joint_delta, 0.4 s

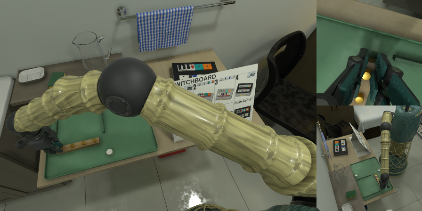R joints 116 -13 16 62 -11 -54 -22, 908 77 46, -1 0 -100, 73 -68 -1, 14. Torso joints 561. Base. Camera 367 64 800, 31 -47 -82, -83 -55 0

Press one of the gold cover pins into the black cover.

R522505504512503491499492 B500500500
